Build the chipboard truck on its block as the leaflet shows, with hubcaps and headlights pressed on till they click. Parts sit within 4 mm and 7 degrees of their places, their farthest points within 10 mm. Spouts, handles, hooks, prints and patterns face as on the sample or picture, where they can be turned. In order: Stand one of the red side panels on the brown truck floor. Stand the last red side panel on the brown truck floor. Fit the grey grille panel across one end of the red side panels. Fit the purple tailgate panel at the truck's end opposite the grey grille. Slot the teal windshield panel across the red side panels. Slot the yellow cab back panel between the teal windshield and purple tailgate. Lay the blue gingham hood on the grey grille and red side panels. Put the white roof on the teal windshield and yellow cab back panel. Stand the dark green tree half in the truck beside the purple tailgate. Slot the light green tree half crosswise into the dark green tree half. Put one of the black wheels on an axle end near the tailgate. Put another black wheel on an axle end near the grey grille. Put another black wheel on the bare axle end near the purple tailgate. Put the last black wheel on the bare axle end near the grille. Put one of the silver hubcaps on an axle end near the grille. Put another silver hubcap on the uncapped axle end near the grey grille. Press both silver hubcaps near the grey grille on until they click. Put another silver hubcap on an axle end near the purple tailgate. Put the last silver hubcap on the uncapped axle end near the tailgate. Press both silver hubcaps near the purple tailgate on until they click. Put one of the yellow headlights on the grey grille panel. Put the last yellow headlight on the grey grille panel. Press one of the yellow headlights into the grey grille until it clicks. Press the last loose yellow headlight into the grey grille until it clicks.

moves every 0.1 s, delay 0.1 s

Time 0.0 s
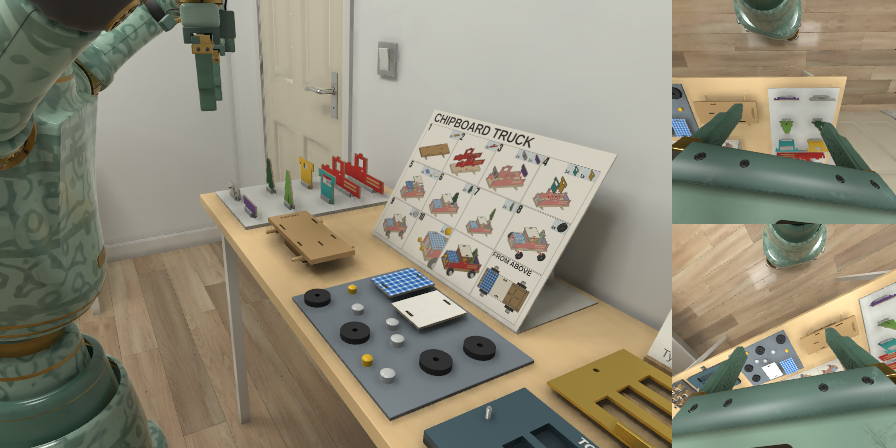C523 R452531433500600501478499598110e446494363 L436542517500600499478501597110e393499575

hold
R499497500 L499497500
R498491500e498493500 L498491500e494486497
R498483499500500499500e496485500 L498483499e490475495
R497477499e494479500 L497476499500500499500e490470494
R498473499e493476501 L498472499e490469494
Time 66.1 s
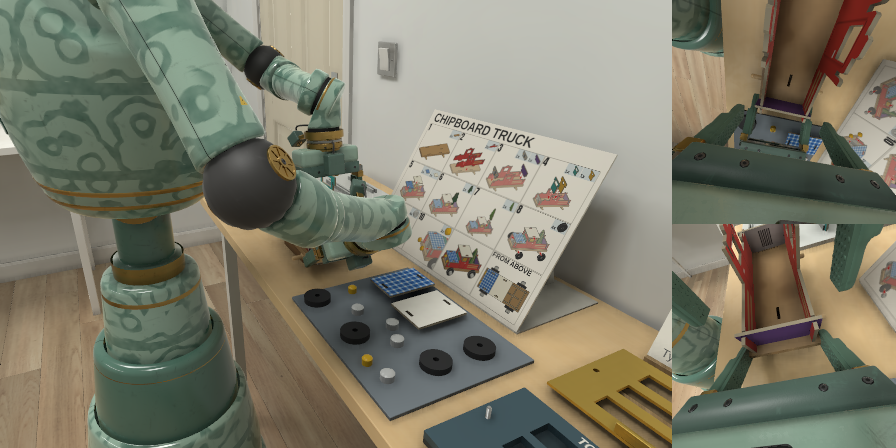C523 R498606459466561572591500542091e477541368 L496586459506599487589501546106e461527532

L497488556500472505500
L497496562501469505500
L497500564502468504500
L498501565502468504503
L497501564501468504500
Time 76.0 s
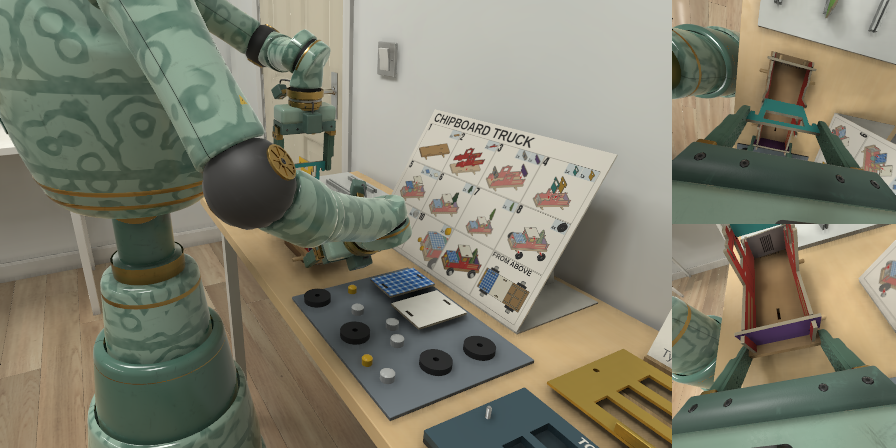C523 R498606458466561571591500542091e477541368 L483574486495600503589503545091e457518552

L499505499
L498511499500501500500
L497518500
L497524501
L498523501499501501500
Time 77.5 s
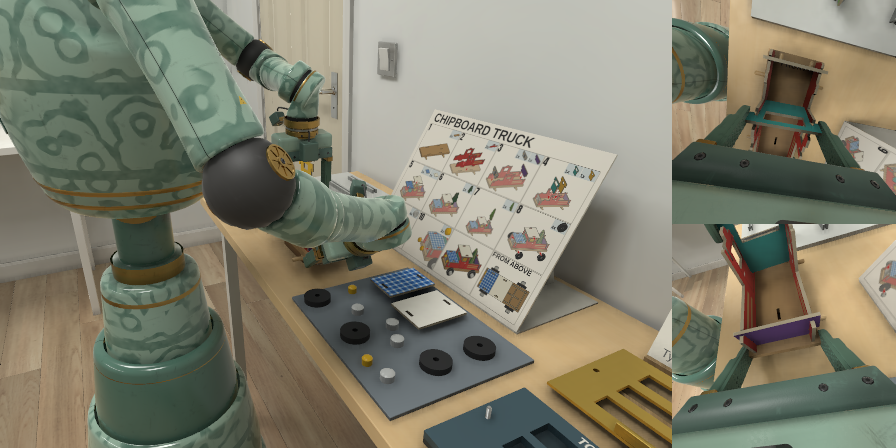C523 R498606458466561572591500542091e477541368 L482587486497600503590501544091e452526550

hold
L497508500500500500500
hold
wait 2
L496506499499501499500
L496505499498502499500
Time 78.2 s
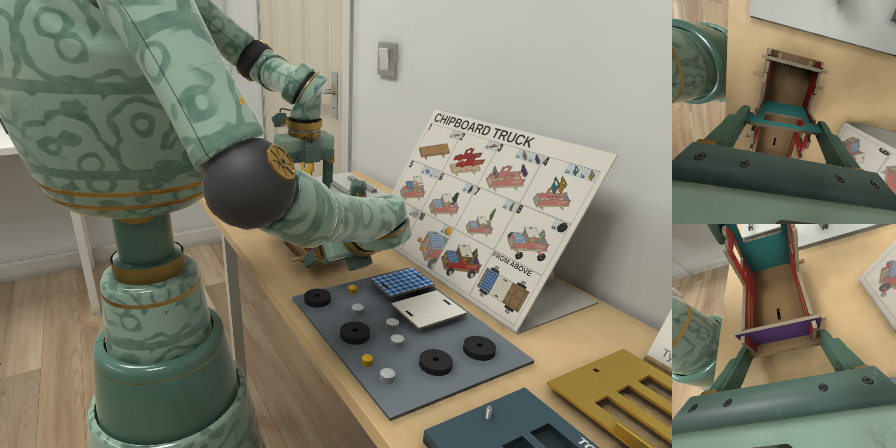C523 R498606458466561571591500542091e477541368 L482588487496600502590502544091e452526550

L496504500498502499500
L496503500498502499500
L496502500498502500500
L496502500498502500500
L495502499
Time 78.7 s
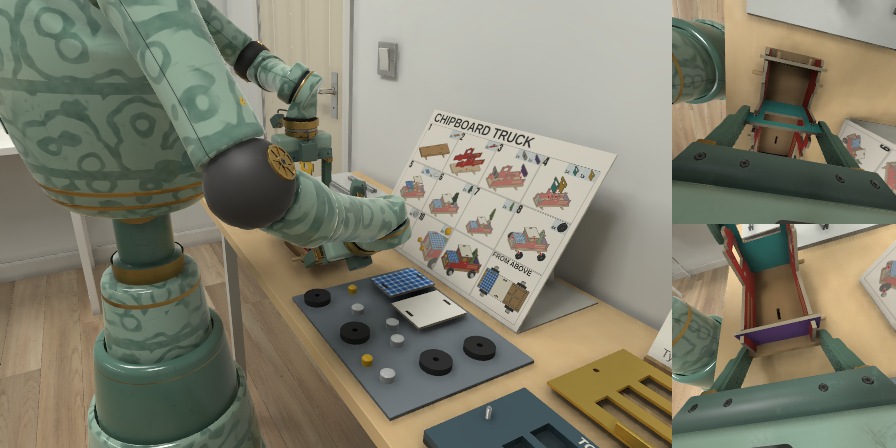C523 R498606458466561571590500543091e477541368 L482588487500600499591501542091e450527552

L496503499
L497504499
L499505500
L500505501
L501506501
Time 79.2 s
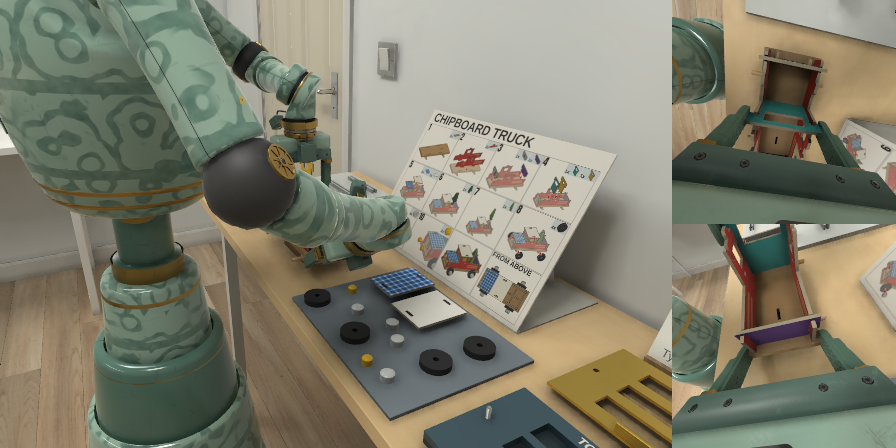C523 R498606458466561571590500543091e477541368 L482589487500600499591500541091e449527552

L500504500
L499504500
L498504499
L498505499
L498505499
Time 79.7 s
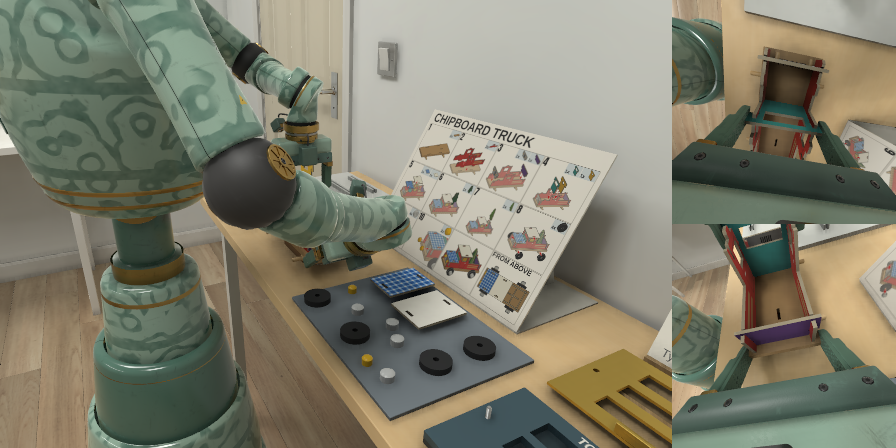C523 R498606458466561571590500543091e477541368 L482590487499600499591501541091e449528552

L498506499
L499507499
L499507500
L499509500
L500510500
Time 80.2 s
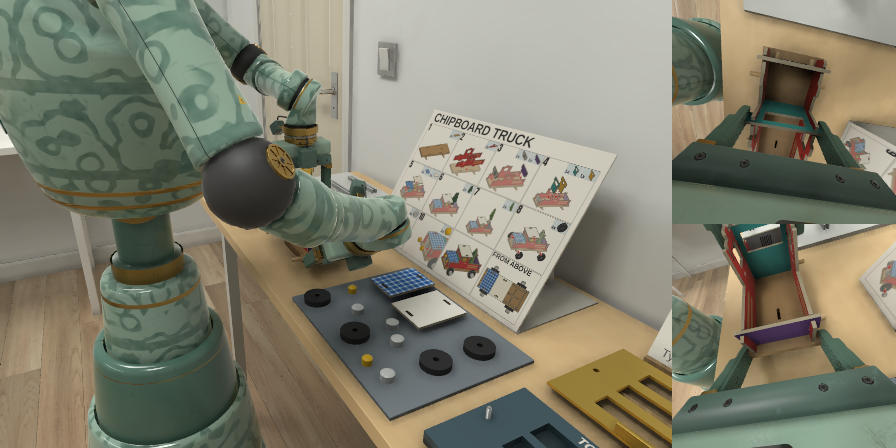C523 R498606458466561571590500543091e477541368 L482591487500600499591500541091e449529551

L500510500
hold
hold
R500500500500500500519 L499505500499501501515
R500500499499500500500 L499499500
L499487499
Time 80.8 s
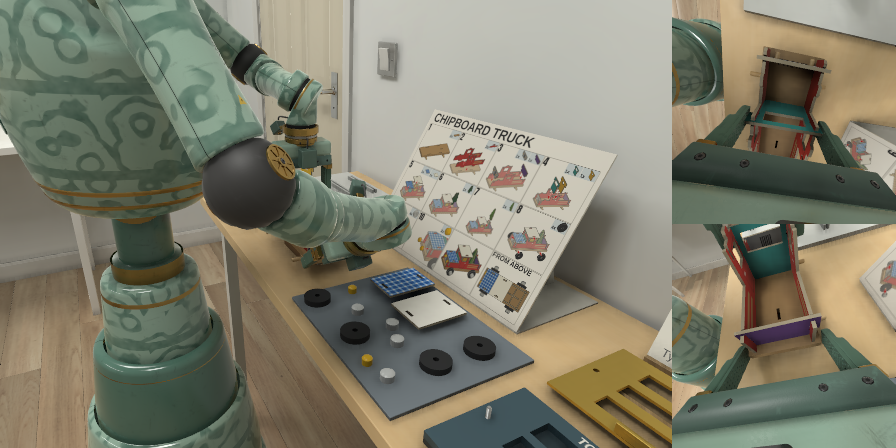C523 R498606458466561571590500543110e477541368 L481592487499600499591502541104e449529552

L501474501500501500500e506490505
L500474515500507500500e500487514
R500498499 L500480531500515500500e490485525
R504491492 L498491548500523501500
R508484484500499499500 L498499559500528500500
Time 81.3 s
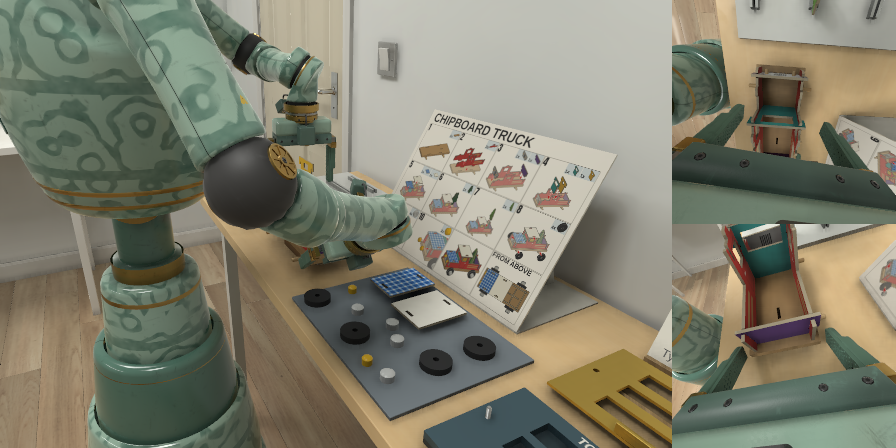C523 R498605458466562571590501543110e477540368 L482581495498600498597502526106e448523558

R511479482501494493500 L497502562500530500500
R511478485502488485500 L497502563500531500500
R511486490503482478500 L497502564500531500500
R510495494503477474500 L497502564501532500503
R510500496502475474500 L497502563501531500500
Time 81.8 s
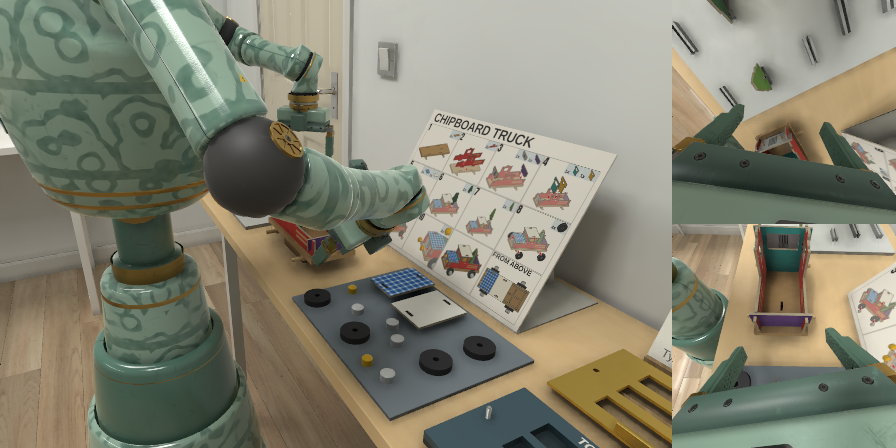C523 R504596450469569566577477560110e479534360 L481582530499600499595501470106e430515576

R511500495502474474500 L497502563500531500500
R510500495502472475500 L497502563500531500500
R510500495501471475500 L497502563500531500500
R510499496500471476500 L498502561500530499500
R510499495500470478500 L498503555500528499500
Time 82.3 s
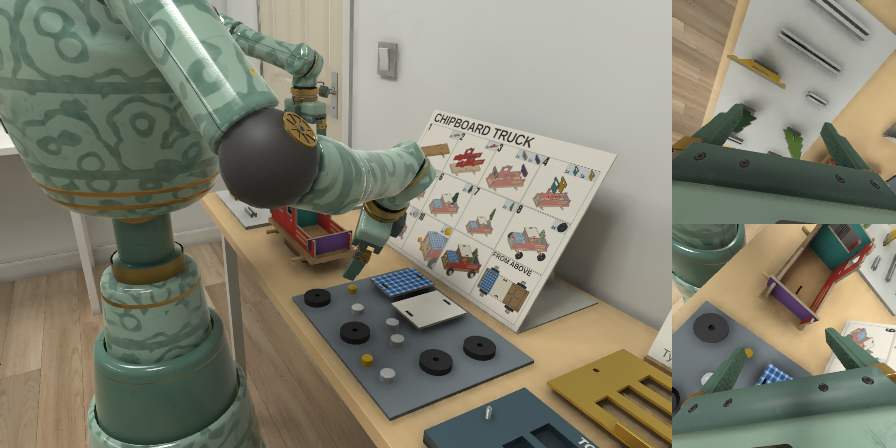C523 R510596447475581553520451585110e483533361 L480584564499600499564500423109e416506585

R511499495499469479500 L498507537501519500500
R511500495499469480500 L499511517501509500500
R511499495498468481500 L500511505
R510499494498467482500 L500507501
R510499494497467483500 L500503499
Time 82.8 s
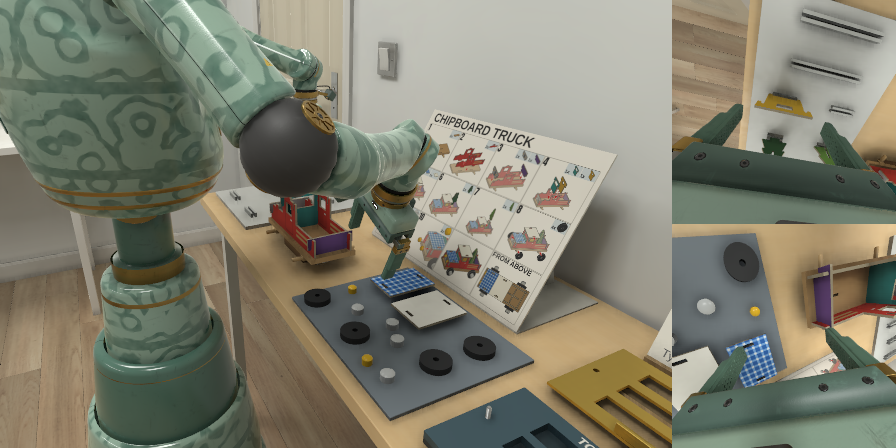C523 R515596445483591538452459577110e487531364 L480588577500600500545500411109e413505585

R511499494497467484500
R511499495496466486500
R511498495495465487500 L499500499500501500500
R510498494494465488500
R510498494494465489500
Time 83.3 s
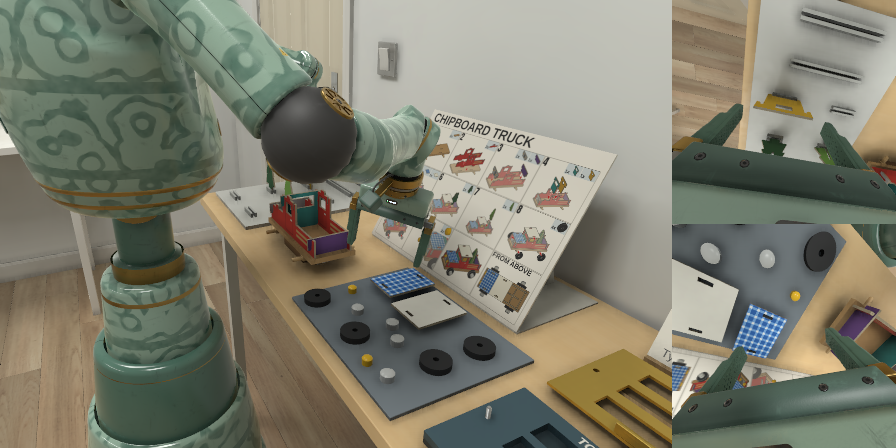C523 R521595442490597521407484532110e492529368 L480589577500600500544500410109e413506585

R511498494494465491500
R511499495493464492500
R510502495492464493500
R509506495492467494500
R506513497495479497500
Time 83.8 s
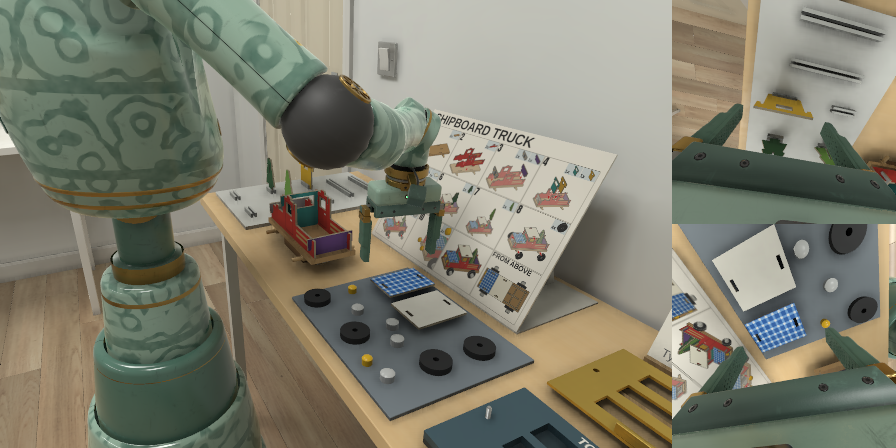C523 R526596439498600504405499469110e496527373 L480589577500600500544500410109e413506585

R503519498498491499500
R500516499499497499500
R500509500
R499503500
hold
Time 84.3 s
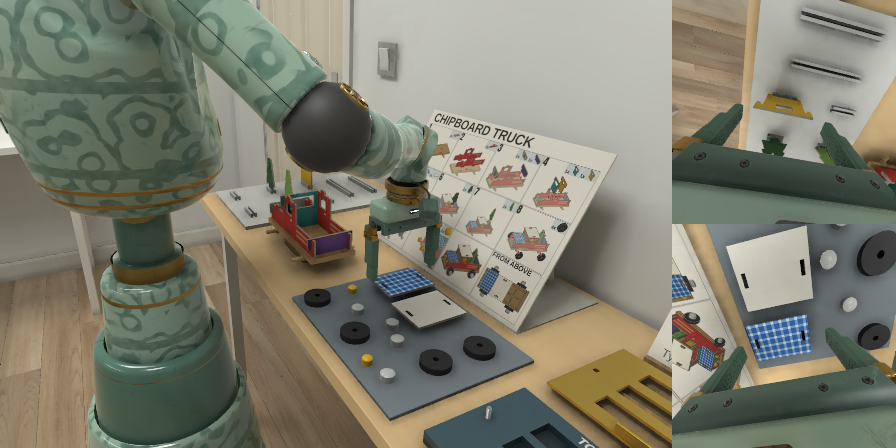C523 R528603439500600500411500455110e496529377 L480589577500600500544500410109e413506585

hold
hold
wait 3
R502508503501502500500 L500507500499499500500
R504516506502503500500 L501514501
R503517506 L501517501499499500500
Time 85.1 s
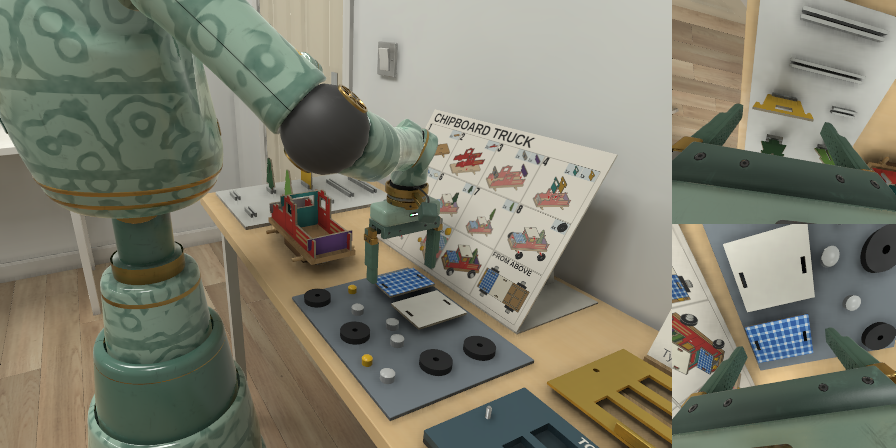C523 R528605439500600501410500457110e495529377 L480591577500600499545499411109e413506585

R502513502501501499460 L500515501
R500508500500500499460 L499513500
R499502500500500500460 L499510500
R500500500500500500490 L500506499
R500500500500500500490
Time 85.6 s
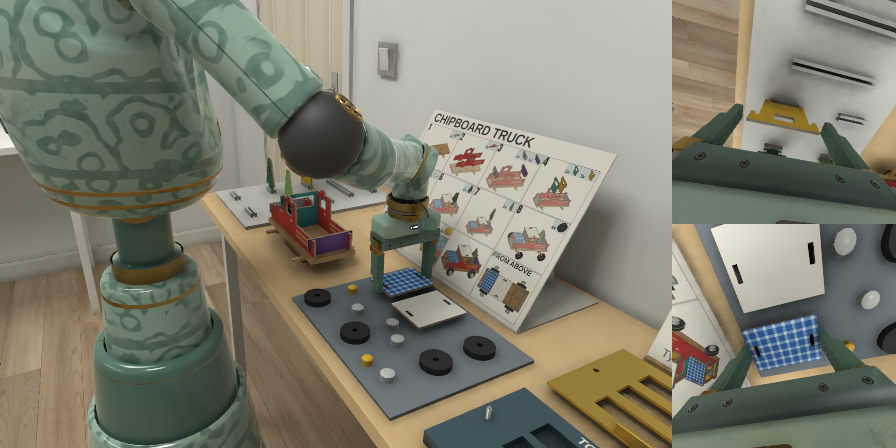C523 R529610441500600502409501458091e494532381 L480598577500600499546499411109e415510583

R500500499500500500490
L500499500500500499460
L500499500500500499460
L499499500500500500460
L499500500500500500490
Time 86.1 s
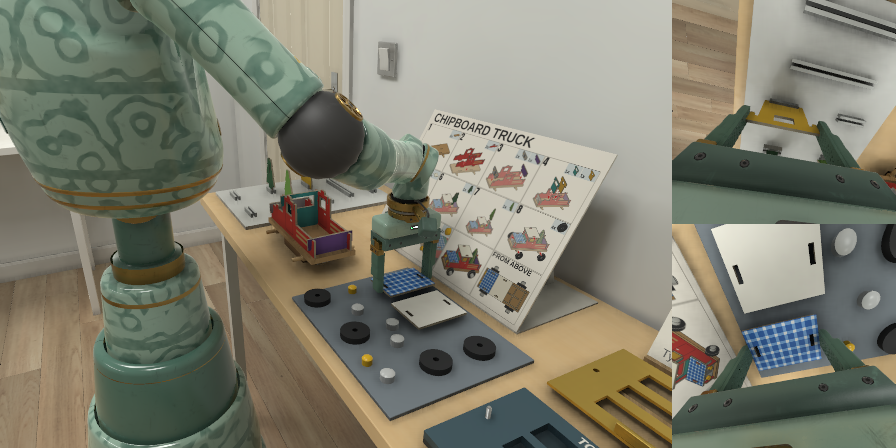C523 R529610441500600502409501458091e494532381 L480598577501600499546498411091e415511583

L500500500500500500490
L500499500500500500490
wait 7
R500501500
hold
hold
L500492499
L500484498500501500500
L501480492500504500500
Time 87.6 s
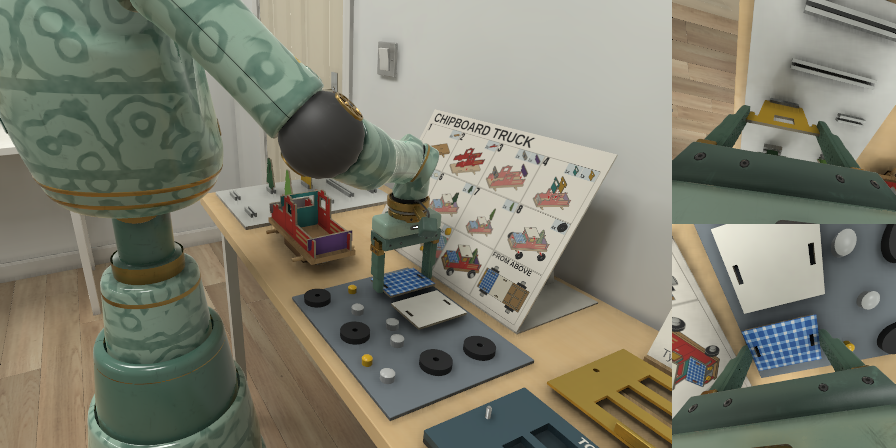C523 R529610441500600502409501458091e494532381 L480597577501600499546498411091e414510583

L501479482500508500500
L503480464500515501500
L505481450500522501500
L506482442500526500500
L505483440500527500500
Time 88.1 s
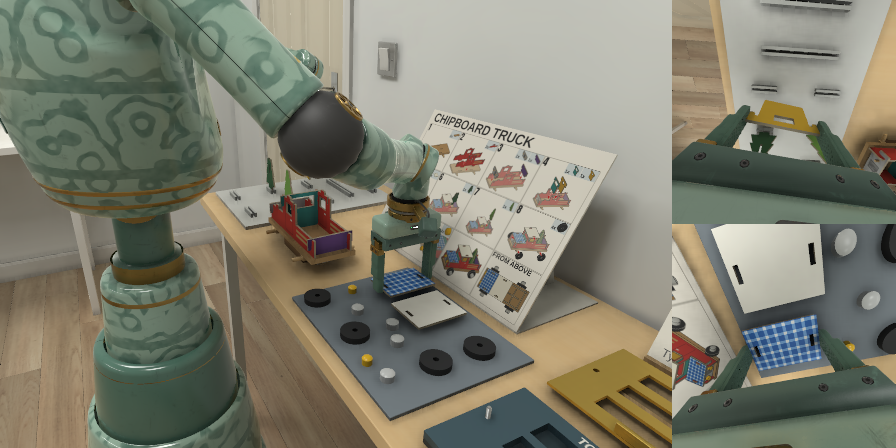C523 R529610441500600502409501458091e494532381 L481586563501600499525499403091e415507584

L505483441500526500500
L506482441499526501500
L506482440499526501500
L505483441500526500500
L505483441500526500500
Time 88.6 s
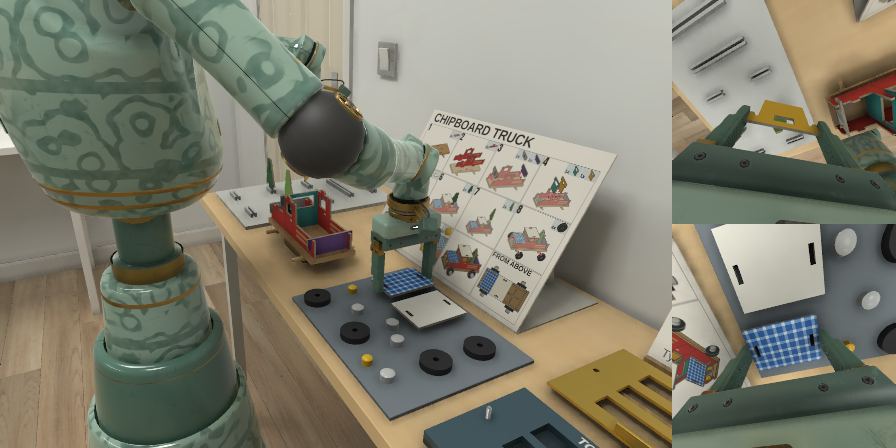C523 R529610441500600502409501458091e494532381 L484577531500600499476499403091e429512579

L505482441499526500500
L506482441499526500500
L506482441499526500500
L505482441500526500500
L505484443500525500500
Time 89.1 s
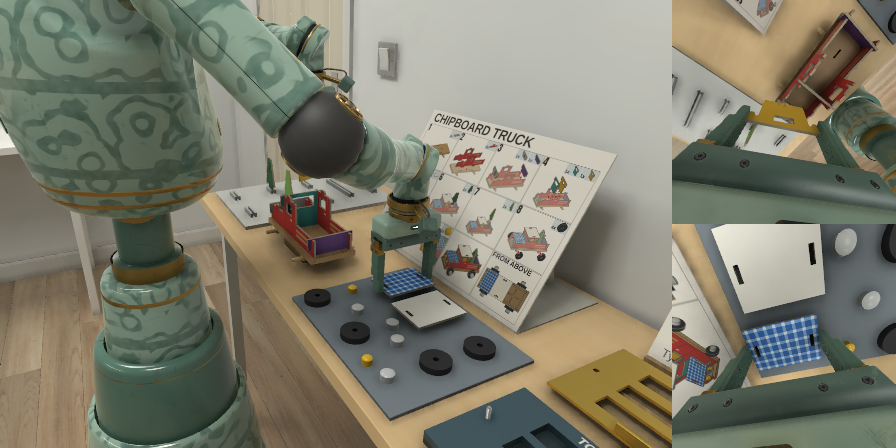C523 R529610441500600502409501458091e494532381 L486567499500600499432499426091e451513564

L504490449499522500500
L503499460499517500500
L501510478499510500500e505513479
L500517493e495517491
L500514500e493513498
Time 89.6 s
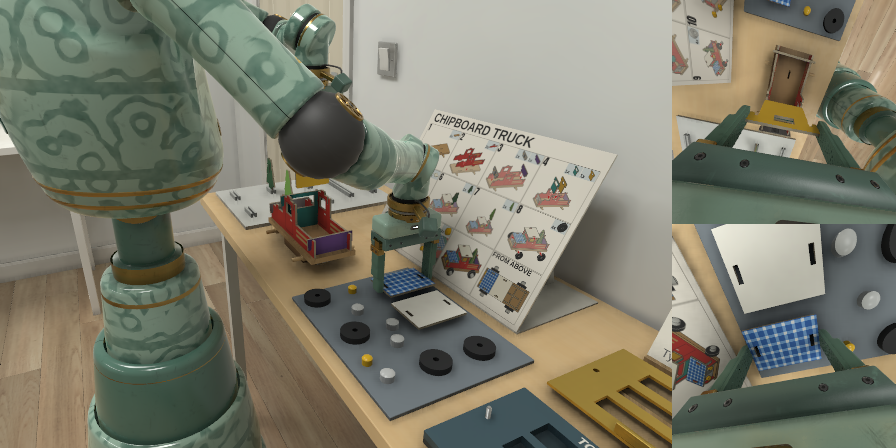C523 R529610441500600502409501458091e494532381 L487565476499600499411499455091e464515546

L500508501
hold
hold
hold
hold
hold
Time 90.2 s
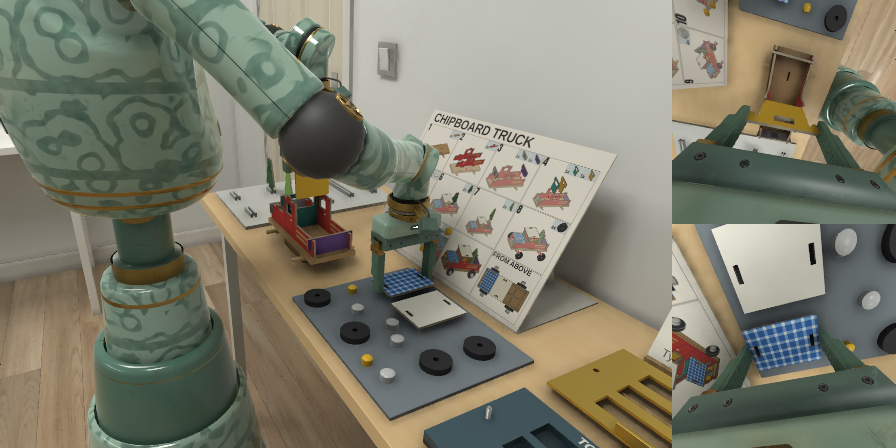C523 R529610441500600502409501458091e494532381 L487569476500600498411499455091e462518545

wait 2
L500500500501500499500
L499501500502500498500
L498501499502500498500
L498501499502500498500
L498501499502500497500
L498501500502500497500
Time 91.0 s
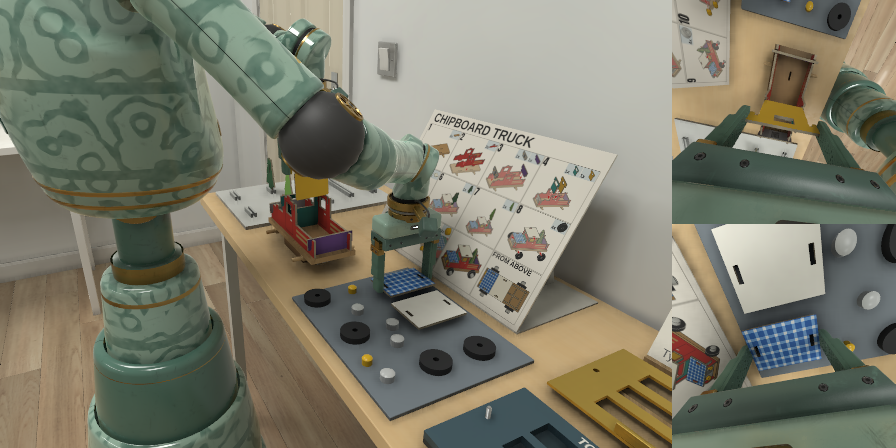C523 R529610441500600502409501458091e494532381 L487570476503600501411503455091e463518545

L499502500
L499503500
L499505500
L500505500
L500505500500500499500
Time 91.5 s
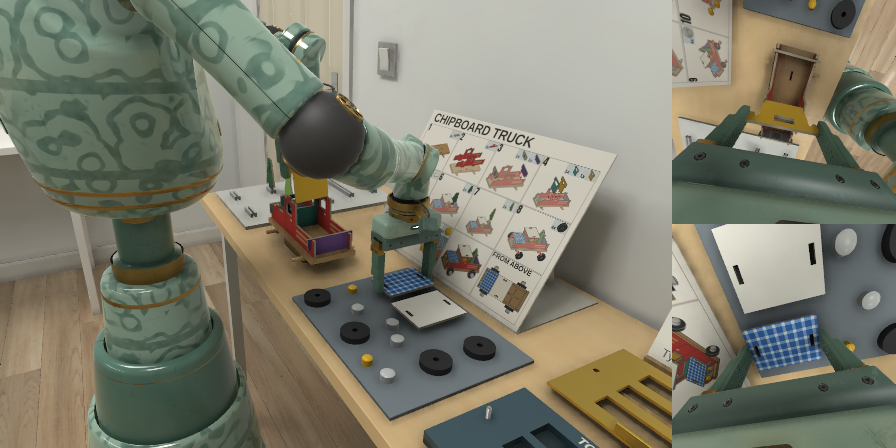C523 R529610441500600502409501458091e494532381 L486571476505600503411506455091e462519544

L500505499
L499506500
L499506500
L499505500
L498503499500500501500
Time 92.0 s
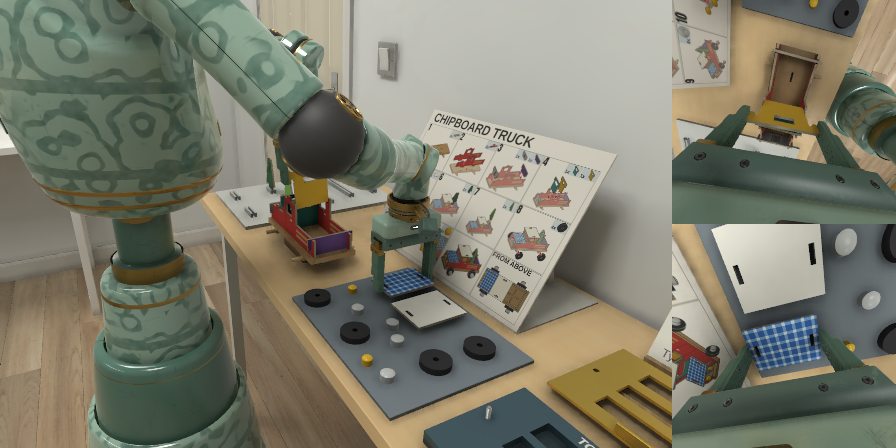C523 R529610441500600502409501458091e494532381 L486574476507600503411507455091e461521544

L498502499500500502500
L500502500498500504500
L501503501497500505500
L501504501497500505500
L501505501498500504500
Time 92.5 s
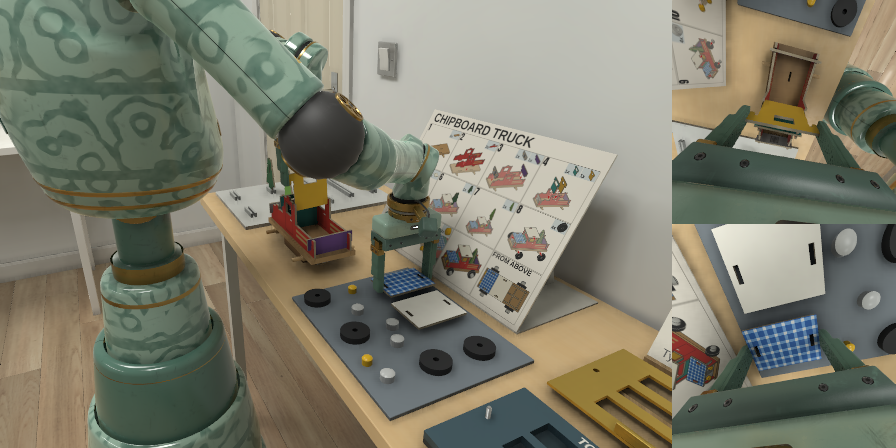C523 R529610441500600502409501458091e494532381 L486575476503600501411503455091e461521544

L501505501
L500505501
L500503500500500501500
hold
hold
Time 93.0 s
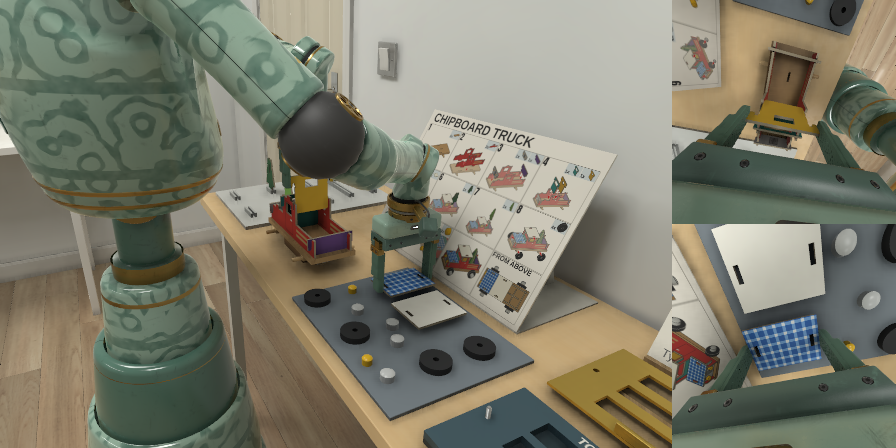C523 R529610441500600502409501458091e494532381 L487576476499600499411499455091e460522544

hold
L499507500
L499514500
L499517500
L499517500
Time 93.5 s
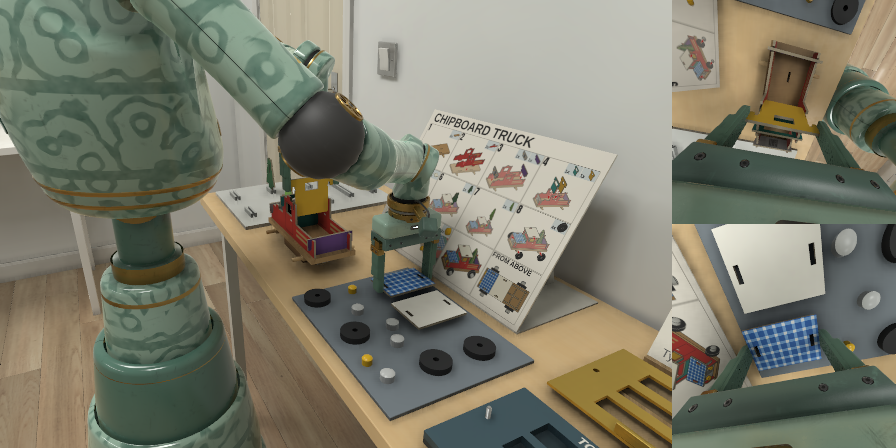C523 R529610441500600502409501458091e494532381 L487579476499600499411499455091e459523543

L499516500
L499514500
L499512500
L499510500
L499509500
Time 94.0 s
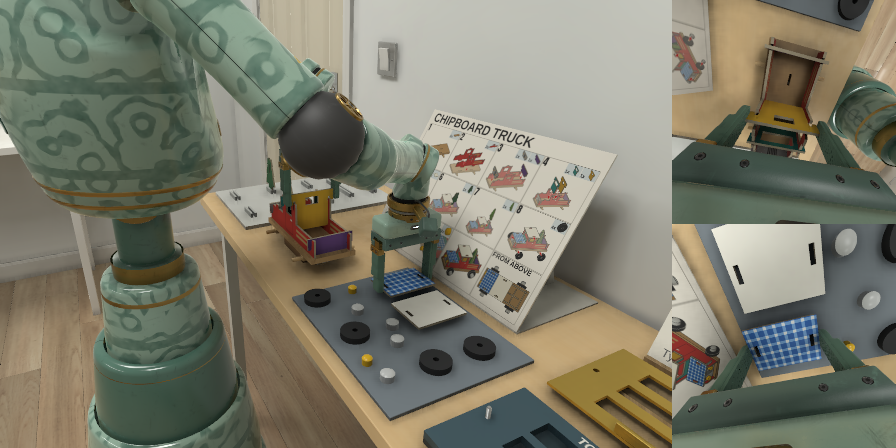C523 R529610441500600502409501458091e494532381 L487586476499600499411499455091e457527542

L499508500
L499508500
L499508500
L499508500e495507498
L499508500
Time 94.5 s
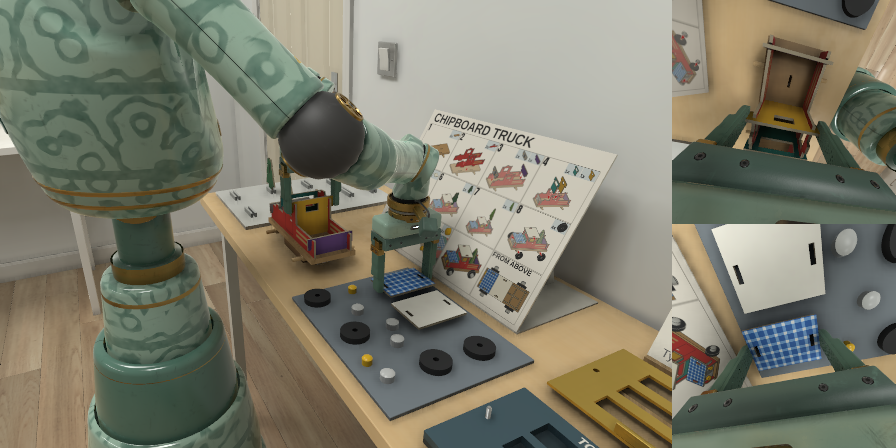C523 R529610441500600502409501458091e494532381 L487590476499600499411499455091e456529542

hold
hold
hold
L500503500500500500515
L500498500
L501486500
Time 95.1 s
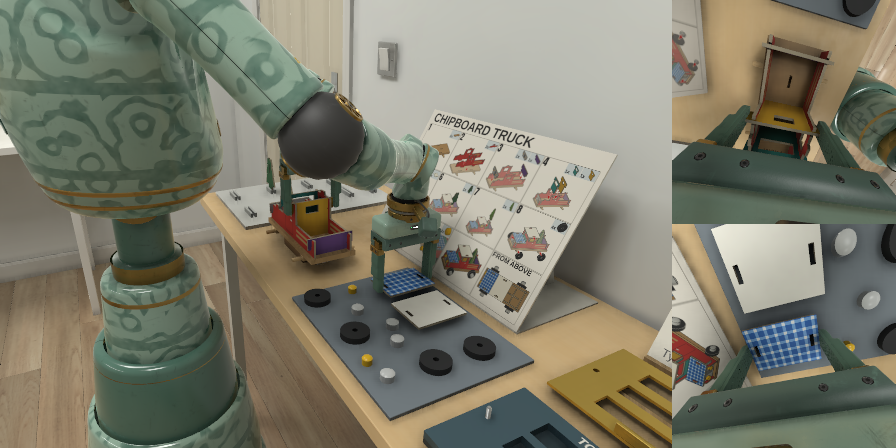C523 R529610441500600502409501458091e495532381 L487590476499600499411499455096e455530541

L500473502500498500500
L496473511500490500500
L493480521501479500500
L490490530501470500500
L487497535500464500500
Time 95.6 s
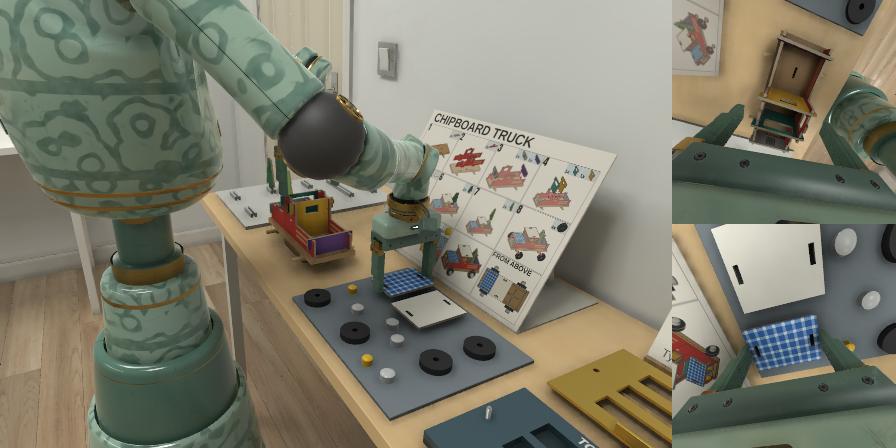C523 R529610441500600502409501458091e495532381 L486580481499600500419499441106e456524547

L486500537500462500500
R500499500 L486500538500462500500e473496530
R500490500 L486500537501462500500e471496528
R499478500 L486500537501462500500
R499461500 L486500538500462500500
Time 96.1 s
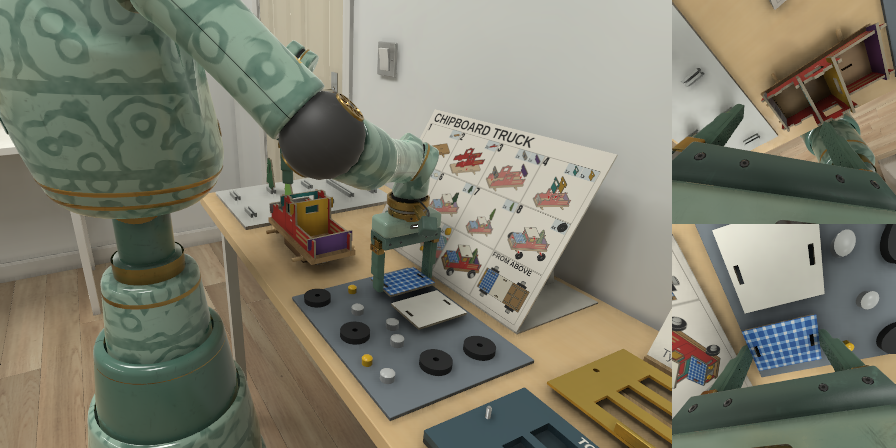C523 R529609441500600502409501458091e495531380 L479579500499600499475499403106e444521564

R498448502 L486500538500462500488
R491445511 L486500537501462500500
R482449523 L486500538501462500485
R470466536 L486501537500462500500
R462483546499499500500 L486500538500462500484
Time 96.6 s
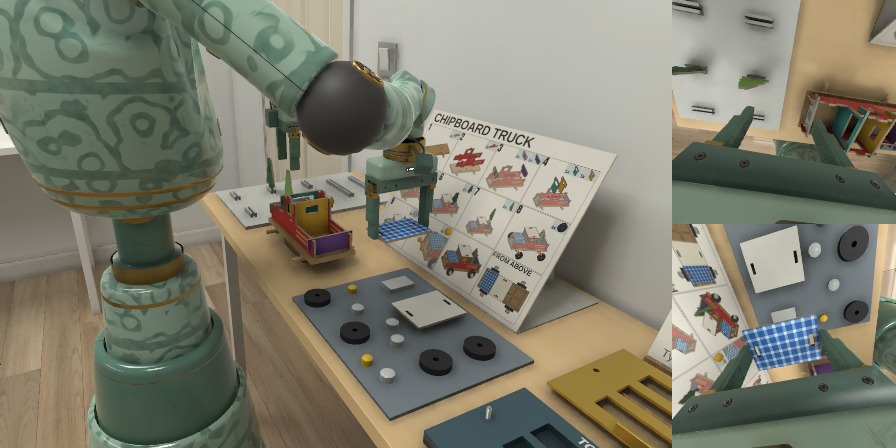C523 R525584445501600502409502458091e500523376 L472579521500600499545500411079e427515577

R458492550e503508543 L486500538500462500500
R458494550e500508546 L486500537500462500484
R457495550500499500500e498506548 L486500537501462500500
R458495549e495504551 L486500537501463500484
R459494549500499500500e491502552 L486500537500463500500
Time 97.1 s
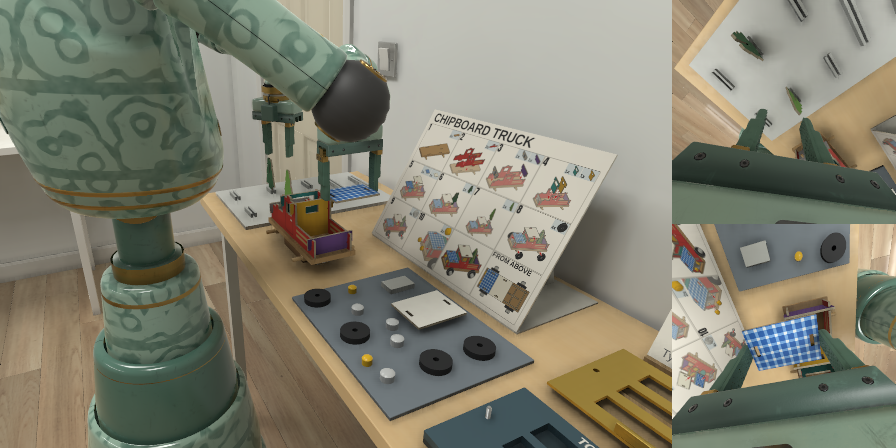C523 R503578471500600501410501457091e502525399 L465580541500600499593500463047e410506586

R458495550500499500500 L486500537500462500497
R458496549 L486499537500462500500
R461499546 L486501535500464500500
R472515531501499500500 L490506526500473500500
R485531515 L494510515500484500500
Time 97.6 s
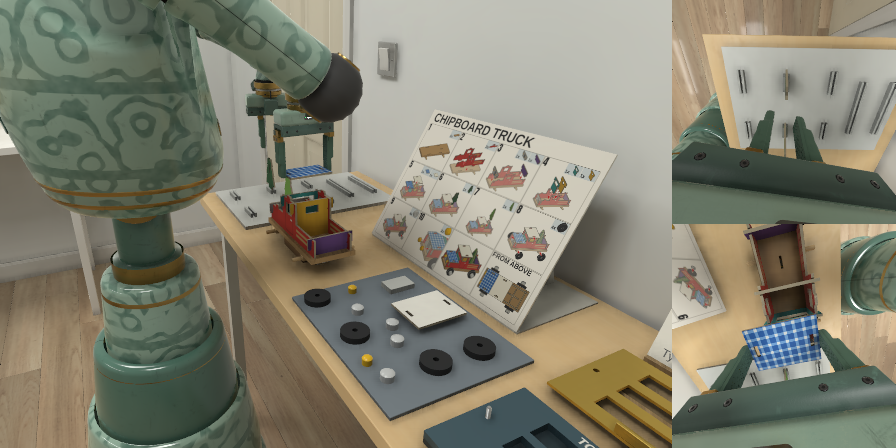C523 R481577498500600500410500456091e495525427 L458580561500600499595500531028e397495589

R496534502 L498510506501493500500
R502527495 L500507502
R503517494
R502508495
R501503497
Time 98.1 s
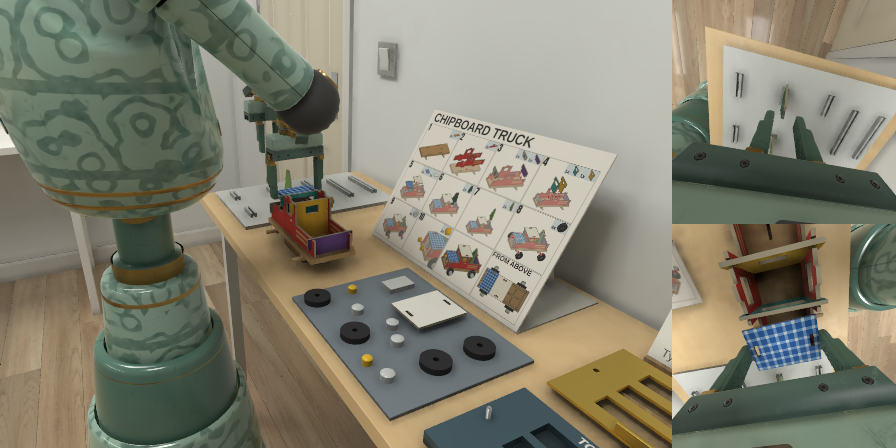C523 R478590501500600501411500455091e488531429 L457584566500600499589500546028e396495589

L500500499
R500500499
hold
hold
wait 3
R498501498500501500500
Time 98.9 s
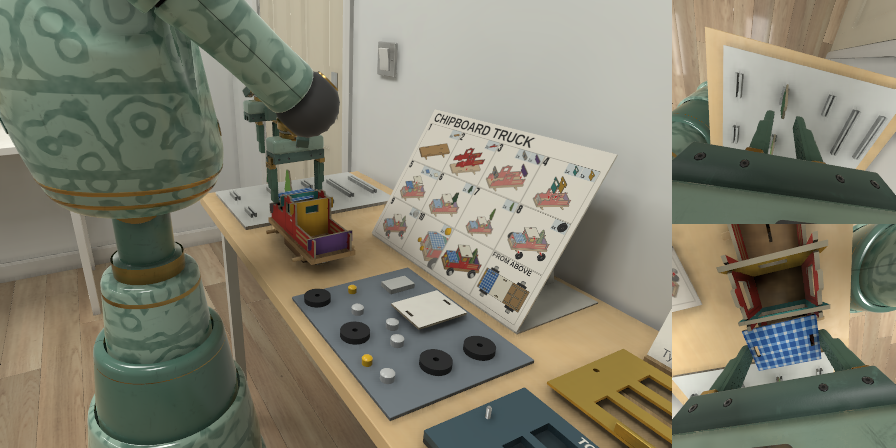C523 R478591500500600501411500455091e488531428 L457584565500600499589500545028e396496589

R497502497
R497502497500501501500
R498501498500502501500
R498501498
R498502498501501500500
